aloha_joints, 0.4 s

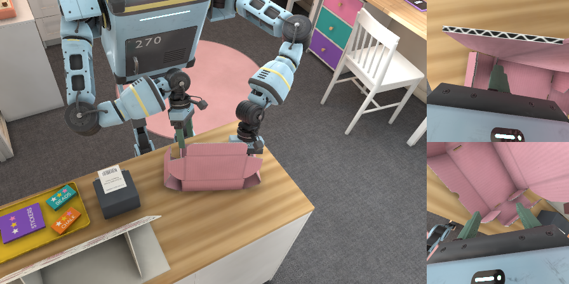R joints 76 19 -79 120 34 -106 38, 409 -36 125, 43 -3 -90, 68 -65 34, 77. L joints 110 27 -119 92 64 -42 59, 571 105 72, 38 -21 -90, -38 -92 6, 0. Torso joints 454. Base. Camera 1114 -348 1034, -55 33 -77, 44 90 7
[1.913, 0.473, -2.075, 1.606, 1.124, -0.728, 1.030, 0.00, 1.323, 0.333, -1.379, 2.100, 0.591, -1.855, 0.662, 0.70, 0.454, 0.000, 0.000, 0.000]

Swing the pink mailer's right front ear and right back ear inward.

[1.900, 0.464, -2.078, 1.585, 1.125, -0.718, 1.022, 0.00, 1.352, 0.439, -1.477, 2.140, 0.630, -1.717, 0.345, 0.67, 0.454, 0.000, 0.000, 0.000]
